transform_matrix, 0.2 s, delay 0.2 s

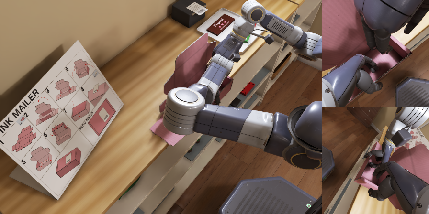R 464 -94 889, 8 -6 -100, 9 99 -5, 40, tips 15 19 124, 24 74 125, 6 74 125, -10 41 66, -21 39 59. L 439 17 823, -37 -4 -93, -92 15 36, 37, tips 14 -17 124, 23 -69 124, 6 -69 124, -10 -41 64, -21 -39 59. Base. Camera 82 767 1816, 38 -48 -79, -77 -63 1
right matrix: -0.992 0.095 0.082 0.464 0.090 0.994 -0.055 -0.094 -0.087 -0.047 -0.995 0.889; gripper: 0.040; thumb: 0.015 0.019 0.124; index: 0.024 0.074 0.125; middle: 0.006 0.074 0.125; ring: -0.010 0.041 0.066; little: -0.021 0.039 0.059
left matrix: -0.123 -0.922 -0.368 0.439 -0.988 0.149 -0.042 0.017 0.094 0.358 -0.929 0.823; gripper: 0.037; thumb: 0.014 -0.017 0.124; index: 0.023 -0.069 0.124; middle: 0.006 -0.069 0.124; ring: -0.010 -0.041 0.064; little: -0.021 -0.039 0.059
base: 0.000 0.000 0.000

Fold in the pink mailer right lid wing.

right matrix: -0.990 0.137 0.040 0.465 0.136 0.990 -0.023 -0.100 -0.043 -0.017 -0.999 0.888; index: 0.024 0.073 0.125; middle: 0.006 0.073 0.125; little: -0.021 0.039 0.060
left matrix: -0.123 -0.913 -0.390 0.434 -0.989 0.147 -0.032 0.019 0.087 0.382 -0.920 0.814; gripper: 0.039; thumb: 0.014 -0.019 0.124; index: 0.023 -0.073 0.125; middle: 0.006 -0.072 0.125
